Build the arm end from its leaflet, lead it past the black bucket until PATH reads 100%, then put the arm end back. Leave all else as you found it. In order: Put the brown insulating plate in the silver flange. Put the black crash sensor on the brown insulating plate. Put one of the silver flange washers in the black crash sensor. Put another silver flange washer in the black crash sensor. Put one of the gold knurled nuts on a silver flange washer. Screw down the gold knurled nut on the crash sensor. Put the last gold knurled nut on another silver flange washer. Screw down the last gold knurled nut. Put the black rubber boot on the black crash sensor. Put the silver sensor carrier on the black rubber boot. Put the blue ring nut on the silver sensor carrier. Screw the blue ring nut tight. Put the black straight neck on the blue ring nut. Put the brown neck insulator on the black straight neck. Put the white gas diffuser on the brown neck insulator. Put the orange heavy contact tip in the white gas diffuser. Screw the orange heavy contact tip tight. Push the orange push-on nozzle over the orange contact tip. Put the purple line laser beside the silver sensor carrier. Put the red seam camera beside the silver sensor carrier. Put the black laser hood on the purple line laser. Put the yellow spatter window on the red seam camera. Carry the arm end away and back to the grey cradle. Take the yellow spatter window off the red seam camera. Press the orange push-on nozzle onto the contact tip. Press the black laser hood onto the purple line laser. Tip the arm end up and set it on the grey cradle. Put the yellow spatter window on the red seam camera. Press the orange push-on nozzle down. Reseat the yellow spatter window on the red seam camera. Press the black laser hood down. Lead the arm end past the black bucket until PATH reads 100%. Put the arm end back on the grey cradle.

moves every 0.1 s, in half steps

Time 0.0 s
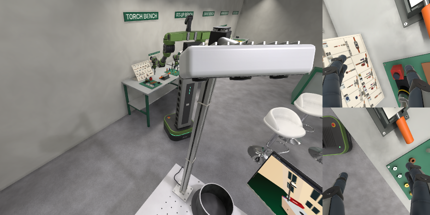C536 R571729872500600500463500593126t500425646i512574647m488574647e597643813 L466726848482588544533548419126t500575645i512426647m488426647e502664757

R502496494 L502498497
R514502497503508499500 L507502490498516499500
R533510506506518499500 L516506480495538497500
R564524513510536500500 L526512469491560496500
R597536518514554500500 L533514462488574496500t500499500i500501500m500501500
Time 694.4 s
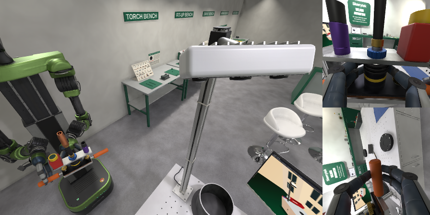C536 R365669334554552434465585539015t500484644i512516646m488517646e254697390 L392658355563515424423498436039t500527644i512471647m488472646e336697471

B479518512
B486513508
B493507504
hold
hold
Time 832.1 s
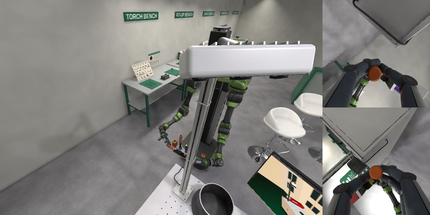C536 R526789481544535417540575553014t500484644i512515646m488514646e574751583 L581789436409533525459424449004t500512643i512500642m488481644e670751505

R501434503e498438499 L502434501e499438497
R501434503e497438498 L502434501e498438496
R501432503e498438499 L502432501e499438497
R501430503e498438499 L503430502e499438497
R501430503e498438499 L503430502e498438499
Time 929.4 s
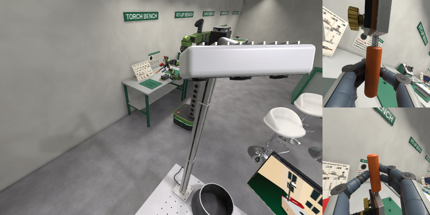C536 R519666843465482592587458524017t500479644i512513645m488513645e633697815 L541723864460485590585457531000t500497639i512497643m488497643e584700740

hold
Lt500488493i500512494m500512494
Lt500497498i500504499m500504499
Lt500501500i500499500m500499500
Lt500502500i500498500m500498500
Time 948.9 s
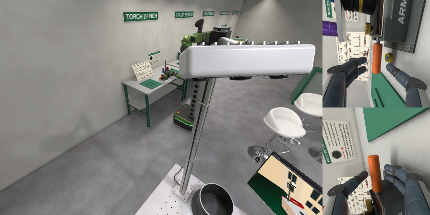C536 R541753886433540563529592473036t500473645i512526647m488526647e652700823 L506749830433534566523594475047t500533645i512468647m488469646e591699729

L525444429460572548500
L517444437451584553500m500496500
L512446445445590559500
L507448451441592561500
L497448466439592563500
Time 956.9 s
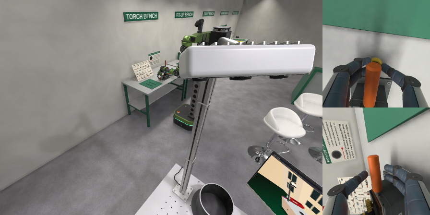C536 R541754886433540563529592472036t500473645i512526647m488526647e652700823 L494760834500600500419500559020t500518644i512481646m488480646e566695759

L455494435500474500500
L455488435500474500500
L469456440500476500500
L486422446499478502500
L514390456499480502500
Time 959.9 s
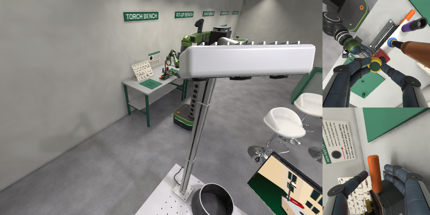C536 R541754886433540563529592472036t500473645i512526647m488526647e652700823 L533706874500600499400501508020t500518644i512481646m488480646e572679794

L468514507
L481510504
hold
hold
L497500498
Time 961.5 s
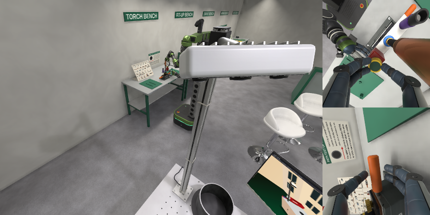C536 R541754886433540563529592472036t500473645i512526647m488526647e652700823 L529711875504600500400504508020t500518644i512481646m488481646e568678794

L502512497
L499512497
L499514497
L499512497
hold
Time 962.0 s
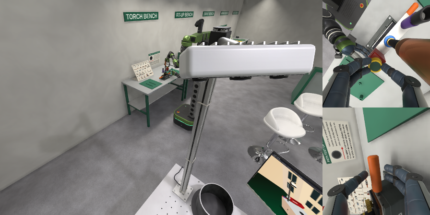C536 R541754886433540563529592472036t500473645i512526647m488526647e652700823 L529714875504600500400504508020t500519644i512482645m488481645e569679793

hold
hold
hold
L499500497
L499502497
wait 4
L499502497
hold
hold
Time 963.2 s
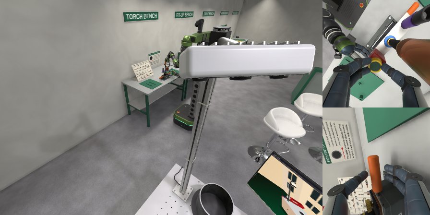C536 R541754886433540563529592472036t500473645i512526647m488526647e652700823 L529714875504600500400504508020t500519644i512482645m488481645e569679793

L499504497
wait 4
L499504497
hold
hold
L499506497
hold
L499508497
hold
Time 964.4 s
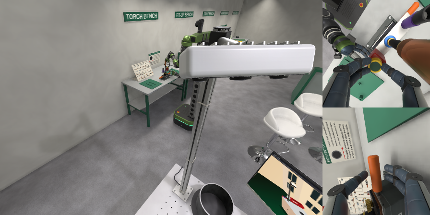C536 R541753886433540563529592472036t500473645i512526647m488526647e652700823 L529714875504600501400504508020t500519644i512482645m488481645e569679793

hold
hold
hold
L499510497
hold
hold
L499512497
L499514497
hold
L499516497
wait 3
L499518497
Lt500470484i500524490m500523491
L499520497
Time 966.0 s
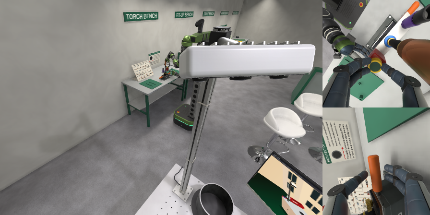C536 R541753886433540563529592473036t500473645i512526647m488526647e651700823 L529715875504600501400504508020t500518644i512481645m488481645e569679793

hold
hold
L499514497498500499500
L499510497
L499506497
L501502498
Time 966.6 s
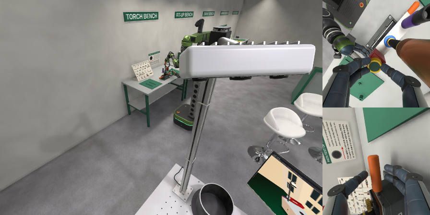C536 R541753886433540563529592472036t500473645i512526647m488526647e651700823 L529714875505600500400505508020t500517643i512480646m488480646e568679793

L502500497
L502498497
hold
hold
hold
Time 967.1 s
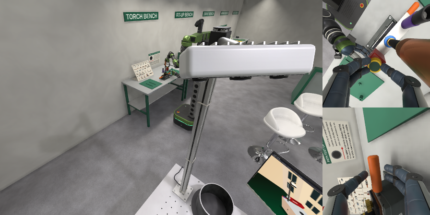C536 R541754886433540563529592472036t500473645i512526647m488526647e652700823 L529714875505600500400505508020t500517643i512480646m488480646e568679793

L501498498
L501496498
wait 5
L499494497
hold
hold
L501496498
L502498497
hold
hold
Lt500478490i500520493m500520493
Lt500492497i500507498m500507498
Lt500501500i500499500m500499500
Lt500502500i500498500m500498500
Lt500502500i500497500m500497500
Lt500503500i500496500m500496500
Lt500508501i500493500m500493500
Lt500508501
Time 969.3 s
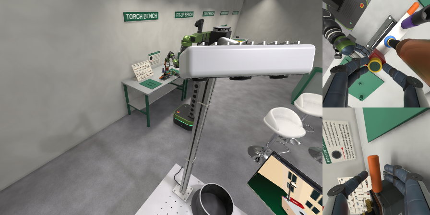C536 R541754886433540563529592472036t500473645i512526647m488526647e652700823 L529714875505600500400505508031t500523644i512475646m488475646e569679793

Lm500496500
Lt500503501
hold
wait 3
L499494497
L501476498
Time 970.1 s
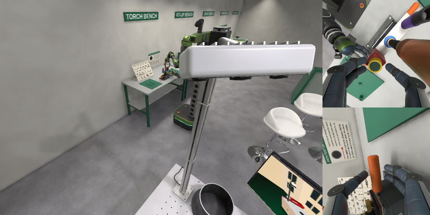C536 R541754886433540563529592472036t500473645i512526647m488526647e652700823 L529714875505600500400505508041t500530646i512471646m488471646e569679793

L502452501
L503418502501500503500
L503390502
L503368499
L502356497501500503500
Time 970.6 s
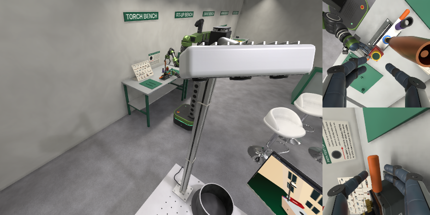C536 R541754886433540563529592472036t500473645i512526647m488526647e652700823 L529697876503600501400503508041t500530646i512471646m488471646e568676797

L495356487501500503500
L484368474499500504500
L465406452
L452448435
L450480431499500502500
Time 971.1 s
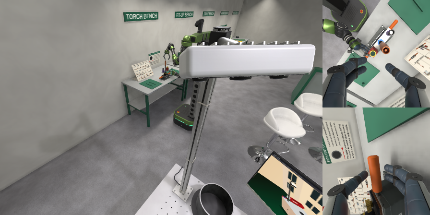C536 R541754886433540563529592472036t500473645i512526647m488526647e652700823 L524677869501600501400501508041t500530646i512471646m488471646e565671801

L459494443
L472500459
L484500474
L491500484
L494500491
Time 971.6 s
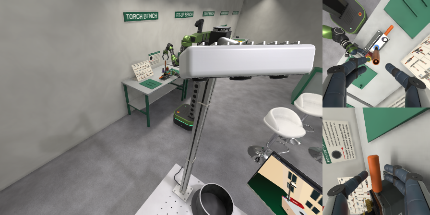C536 R541754886433540563529592472036t500473645i512526647m488526647e652700823 L519677863501600500400501508041t500530646i512471646m488471646e562674797

hold
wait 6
L502500497
hold
hold
L502520497501500503500
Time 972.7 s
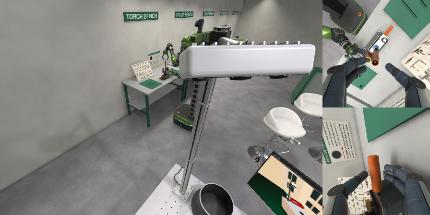C536 R541754886433540563529592472036t500473645i512526647m488526647e652700823 L519678862501600500400501508041t500530646i512471646m488471646e562674797

L501542498
L501560498
L501562498
L501554498
L501544498
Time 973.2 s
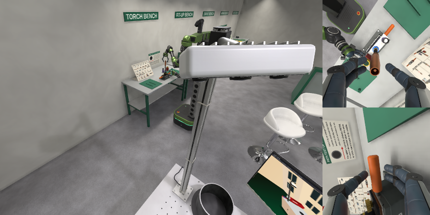C536 R541754886433540563529592472036t500473645i512526647m488526647e652700823 L519688863500600500400500508041t500530646i512471646m488471646e564678793

L502528497
hold
hold
Lt500496500i500504500m500504500
L499500497t500495500
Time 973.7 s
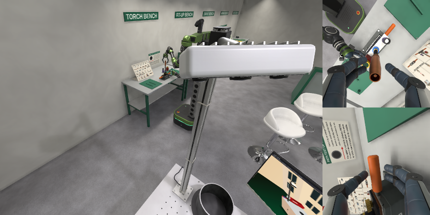C536 R541754886433540563529592472036t500473645i512526647m488526647e652700823 L519691862500600500400500508038t500528646i512472646m488472646e564679792

Lt500495500i500504500m500504500
Lt500495500i500504500m500504500
L501500498t500495500i500504500m500504500
Lt500495500i500504500m500504500
Lt500495500i500504500m500504500
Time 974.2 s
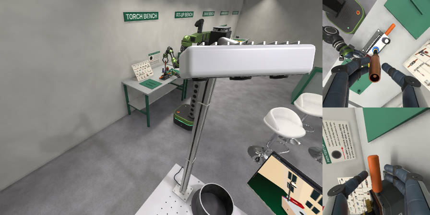C536 R541754886433540563529592472036t500473645i512526647m488526647e652700823 L519691862500600500400500508025t500520646i512478646m488478646e564679792

Lt500495500i500504500m500504500
Lt500495500i500504500m500504500
Lt500495500i500504500m500504500
Lt500500499i500504501m500504501
Lt500501499i500504500m500499500
Lt500493497i500504498m500504498
Lt500485495i500507497m500508497
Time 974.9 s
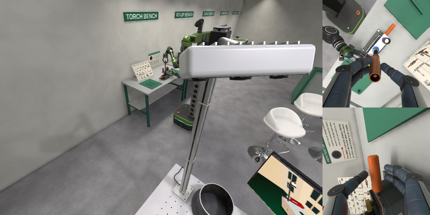C536 R541754886433540563529592472036t500473645i512526647m488526647e652700823 L519691862500600500400500508017t500517645i512484647m488482646e564679792

Lt500483494i500509496m500510496
Lt500487495i500507497m500508497
Li500508497m500509497
Li500509497
hold
Lt500487495i500510497m500510497
Lt500485494i500511496m500512496
Lt500484493i500512495
hold
hold
Lm500512496
L502496497
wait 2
L501498498
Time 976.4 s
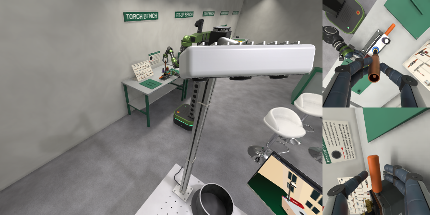C536 R541754886433540563529592472036t500473645i512526647m488526647e652700823 L519691862500600500400500508014t500514645i512484646m488483646e564679792

L501500498
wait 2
Lt500488496i500509497m500509497
Lt500496499i500503499m500503499
L502500497t500501500i500499500m500499500
Lt500502500i500498500m500498500
Lt500503500i500497500m500497500
Lt500504500i500496500m500496500
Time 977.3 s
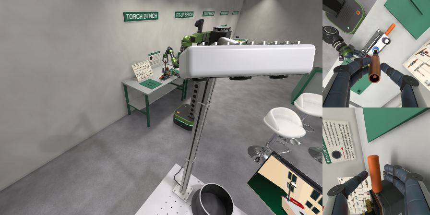C536 R541754886433540563529592472036t500473645i512526647m488526647e652700823 L519691862500600500400500508020t500518645i512481646m488480646e564679791

Lt500507500i500495500m500495500
Li500497500m500498500
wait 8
L501498498
hold
hold
L501496498
hold
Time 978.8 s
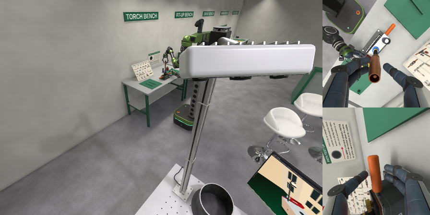C536 R541754886433540563529592472036t500473645i512526647m488526647e652700823 L519691862500600500400500508030t500524645i512477646m488477646e564679791

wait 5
L501500498
hold
hold
Lt500495500i500504500m500504500
L501500496
Lm500504500
Lt500495500i500504500m500504500
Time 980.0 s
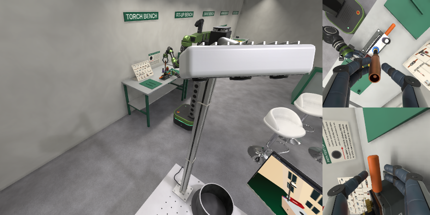C536 R541754886433540563529592472036t500473645i512526647m488526647e652700823 L519691862500600500400500508022t500520645i512481646m488481646e564679791

Lt500495500i500504500m500504500
Li500504500m500499500
Lt500501500i500501500m500499500
Lt500494498i500504499m500505499
Lt500488495i500508497m500511497
Li500509497m500510497
Li500509497
L501498498t500489496m500509497
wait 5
L501496498
L501494498
hold
L501494498
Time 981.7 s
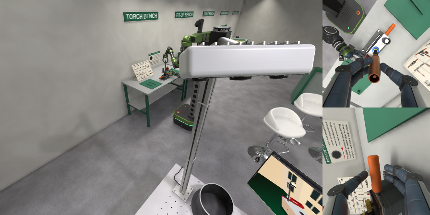C536 R541754886433540563529592472036t500473645i512526647m488526647e652700823 L519691862500600500400500508015t500515645i512484646m488483646e564679792

Lt500488495i500510496m500511496
Lt500486494i500512496m500512496
Lt500485493i500513495m500513495
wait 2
L501498498t500492497i500506498m500507498
L502500497t500501500i500501500m500500501
Lt500502500i500499500m500498500
Lt500503500i500497500m500497500
L501502498t500503500i500496500m500496500
L501496498t500508500i500491500m500492500
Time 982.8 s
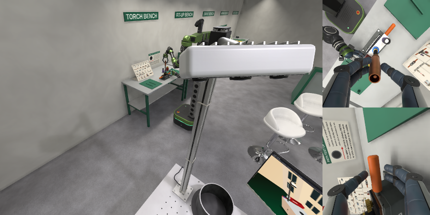C536 R541754886433540563529592472036t500473645i512526647m488526647e652700823 L519691862500600500400500508022t500519645i512480646m488479647e564679791

L501474498t500510500i500491500m500492500
L503448499
L514422512
L527414531
L551444557
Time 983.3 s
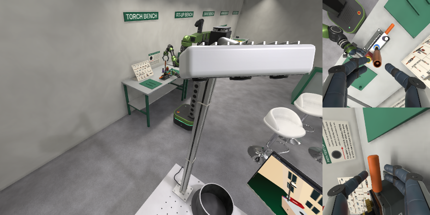C536 R541754886433540563529592472036t500473645i512526647m488526647e652700823 L521681865499600500400499508039t500528645i512472647m488472647e564675796

L564488573
L556548566
L540594545
L520622521
L508626506t500501501
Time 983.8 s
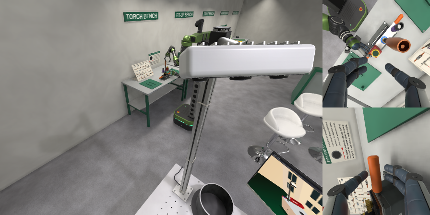C536 R541754886433540563529592472036t500473645i512526647m488526647e652700823 L530692875500600500400500508039t500528645i512472647m488472647e568673800

L501606498
L501582496
L501554496
L501534498
L501520498
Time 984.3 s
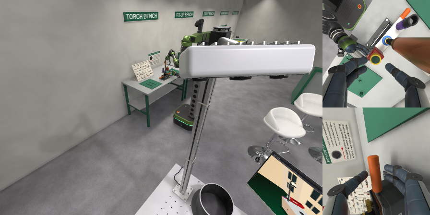C536 R541754886433540563529592472036t500473645i512526647m488526647e652700823 L530706875500600500400500508040t500529646i512472647m488472647e569678795

hold
hold
hold
L501500496
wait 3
L499516497
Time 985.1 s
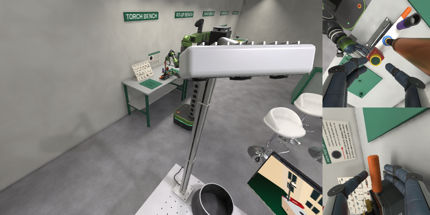C536 R541754886433540563529592472036t500473645i512526647m488526647e652700823 L530707875500600500400500508040t500529646i512472647m488472647e570678794

L498532496
L499542494
L501540496
L499526497
hold
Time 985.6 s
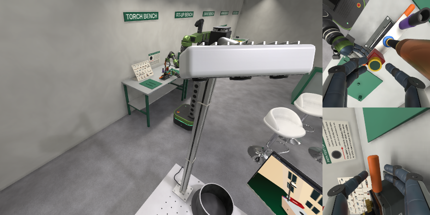C536 R541754886433540563529592472036t500473645i512526647m488526647e652700823 L529714875500600500400500508040t500529646i512472647m488472647e570680793

hold
Lt500495500i500504500m500505500
Lt500494500i500505500
Lt500494500m500506500
Lt500494500i500505500m500506500
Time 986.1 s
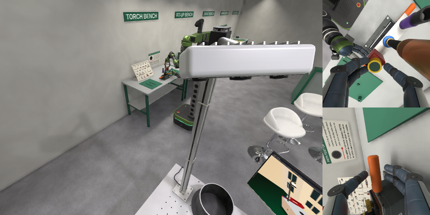C536 R541754886433540563529592472036t500473645i512526647m488526647e652700823 L529714875500600500400500508031t500524646i512476646m488476647e570680793

Lt500494500i500505500m500506500
Lt500494499i500505500m500501499
Li500500499m500500499
Lt500493498i500504499m500507498
Lt500488495i500509497m500512497
L502498497t500488495i500510497m500513497
Li500510497
hold
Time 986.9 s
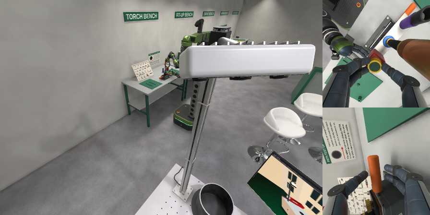C536 R541754886433540563529592472036t500473645i512526647m488526647e652700823 L529714875500600500400500508022t500519645i512480646m488479647e570680793

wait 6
L501496498
L501494498
L501492498
hold
Lt500487495
Lt500486495i500511497m500513496
Lt500484494i500512496m500514495
Li500513496m500515495
hold
hold
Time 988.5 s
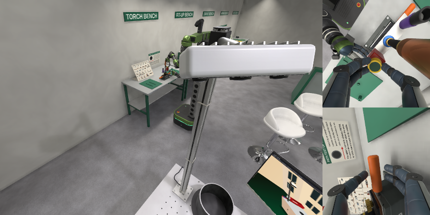C536 R541754886433540563529592472036t500473645i512526647m488526647e652700823 L529713875500600500400500508021t500519645i512480646m488480647e570679793

hold
L499500497
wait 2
L501490496
L501484496
L501480498
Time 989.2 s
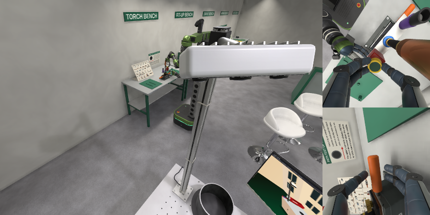C536 R541754886433540563529592472036t500473645i512526647m488526647e652700823 L529713875500600500400500508021t500519645i512480646m488480647e570679793

L501482498
L501486498
L501488498
hold
hold
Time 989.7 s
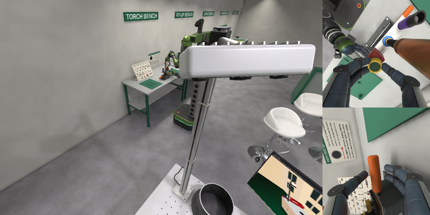C536 R541754886433540563529592472036t500473645i512526647m488526647e652700823 L529710875500600500400500508021t500519645i512480646m488480647e570679794

hold
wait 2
Lt500476489i500518493m500521492
Lt500473486i500521491m500523490
Lm500524490
Li500522491
